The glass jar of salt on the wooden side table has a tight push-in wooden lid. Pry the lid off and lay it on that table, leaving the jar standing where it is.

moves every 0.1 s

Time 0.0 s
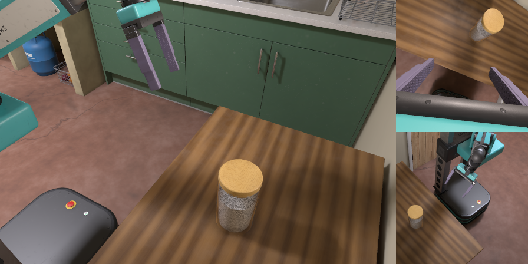C541 R478589408532591473476481405128e433536426

hold
R504501495500501500500
R511504488501502500500
R518507479502504499500
R524509473502506499500
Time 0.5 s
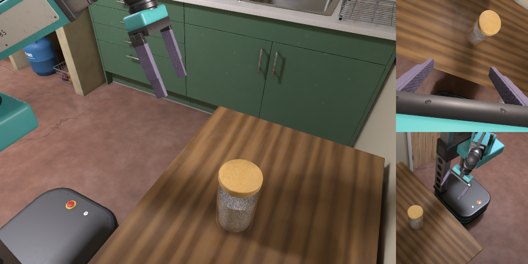C541 R483591402531591474472483406128e437537421

R527510469503508499500
R530511466504510498500
R531512465504511498500
R531512465504512498500
R531513465504512497500
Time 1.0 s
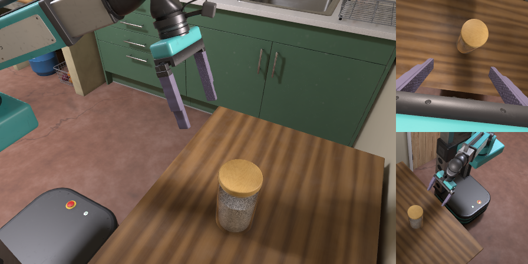C541 R500597383529592475453491412128e455541405

R530514465504511497500
R529516466504511498500
R529518467504510498500
R526520471503508498500
R521520477502506498500
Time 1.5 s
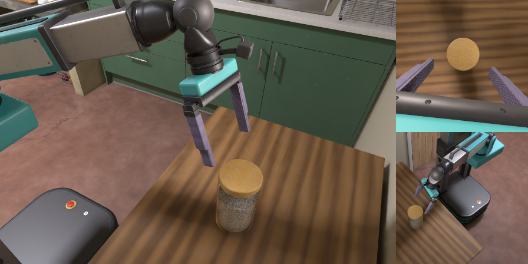C541 R515607366527593477438499422128e471547389

R515519484501504499500
R509517490
R505511495500501499500
hold
hold
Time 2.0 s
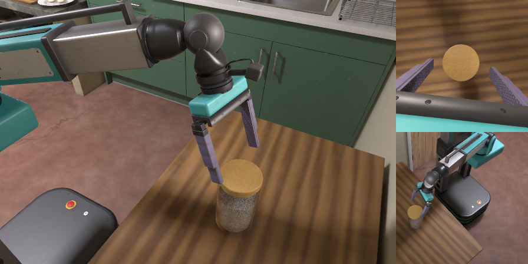C541 R518613362527593477435500424128e475553384

hold
R501501500
R503508499
R505515497
R505519496
R504520497500500500488
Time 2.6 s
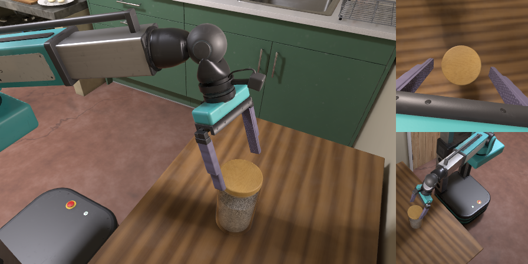C541 R520619361527593477435500424128e477558383

R503517499
R502512500
R501507500
R500502500
hold
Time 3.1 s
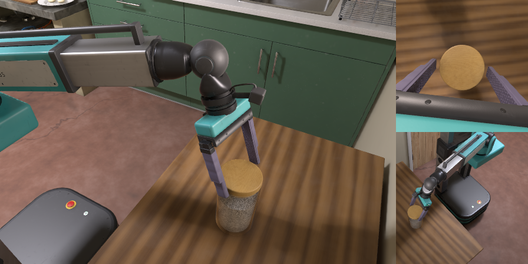C541 R521625361527593477435500424116e478563383

R500499500500500500460
R500500500500500500460
R500500500500500500460
R500500500500500500490
R500500500500500500490
R500500500500500500490
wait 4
R500499500501500500500
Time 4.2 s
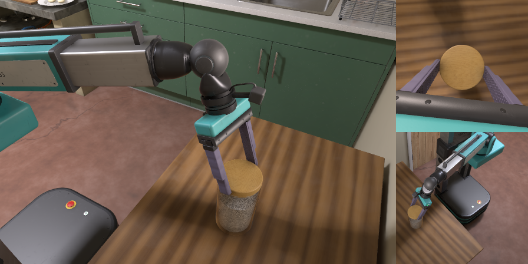C541 R521625361527593477435500424097e478563383

R500498500
R500497500501500499500
R500498500502500498500
R500497500502500498500
R500497500502500498500
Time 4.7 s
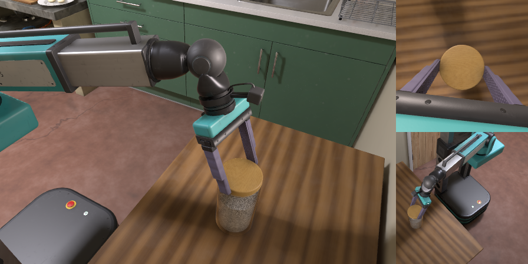C541 R521623360529593479435504424097e476562381

R500497501503500497500
R500497500503500497500
R500496499503500498500
R500495500503500498500
R500492500501500499500
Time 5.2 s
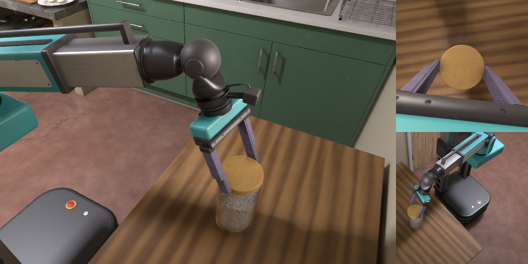C541 R521622360533593484435511425097e474561378

R500491501499500501500
R500494501
hold
hold
R495491496500501500500
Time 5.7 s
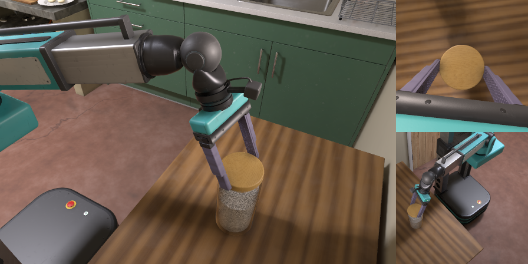C541 R521619360533593484435509424097e474558379

R488483490499502500500
R476484481498504501500
R466490474498506502500
R460501469498507503500
R458512468497508504500
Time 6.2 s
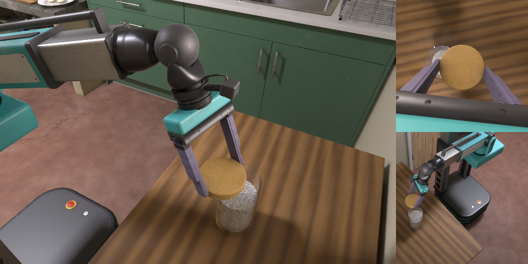C541 R507614349529593479429506430097e463554373

R460524470497508504500
R466534474497507503500
R474542480498505502500
R481548486499503501500
R488551491
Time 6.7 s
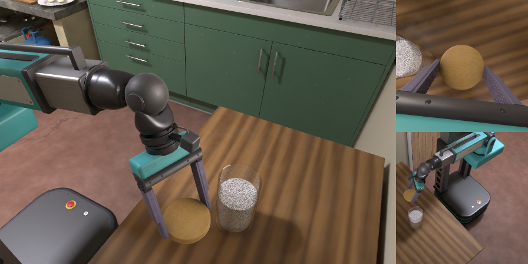C541 R490633337522593472422500438097e452571366

R493551495
R497546498
R499540500
R500533501
R500526500
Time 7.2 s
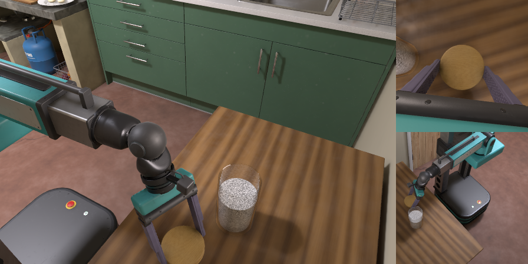C541 R488657335522593472421500438097e450591365

R500519500
R500512500
R500505501
R500501501
hold
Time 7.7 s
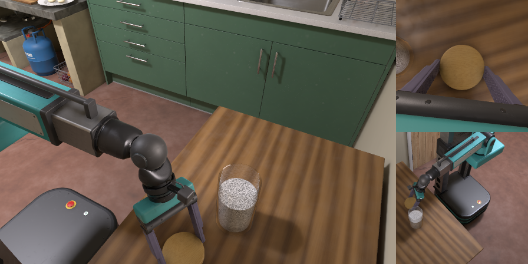C541 R488663335522593472421500438097e450596365

hold
R500500500500500500531
hold
hold
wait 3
R499494500
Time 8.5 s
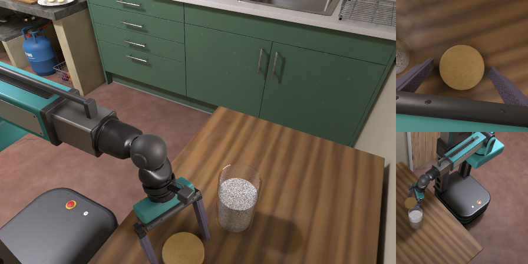C541 R488663335522593472421500438128e450596365

R498482501
R494470502
R489462503
R484459504
R480459506
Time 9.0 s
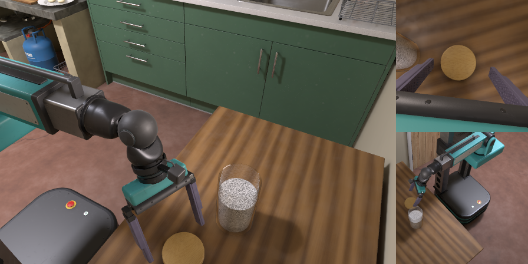C541 R483647336522593472422500438128e445582367

R480465506
R484473505
R489483503
R495493501
hold
